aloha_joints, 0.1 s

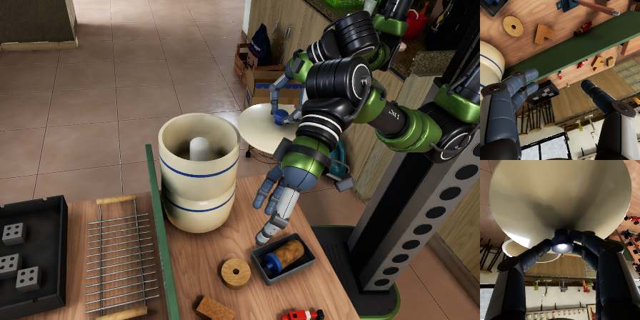R joints -53 10 109 -47 -100 -83, 460 117 356, 36 27 -89, -62 78 -2, 25, tips 0 -20 144, 12 21 146, -12 23 146. L joints 19 6 117 -37 -75 -122, 542 461 388, 37 19 -91, 18 94 28, 66, tips 0 42 145, 12 -41 147, -12 -42 146. Torso joints 845. Base. Camera 640 787 806, -11 -74 -67, -99 5 10
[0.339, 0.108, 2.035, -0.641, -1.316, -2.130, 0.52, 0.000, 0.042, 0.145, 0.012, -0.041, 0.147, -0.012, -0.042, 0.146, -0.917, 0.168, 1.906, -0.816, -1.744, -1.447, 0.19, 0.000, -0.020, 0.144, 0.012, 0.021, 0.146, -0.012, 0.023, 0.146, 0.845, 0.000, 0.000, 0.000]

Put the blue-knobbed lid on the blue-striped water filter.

[0.339, 0.107, 2.036, -0.641, -1.317, -2.130, 0.53, 0.000, 0.042, 0.144, 0.012, -0.041, 0.147, -0.012, -0.042, 0.146, -0.794, 0.343, 1.711, -0.773, -1.693, -1.487, 0.08, 0.000, 0.007, 0.131, 0.012, -0.003, 0.136, -0.012, -0.002, 0.136, 0.845, 0.000, 0.000, 0.000]
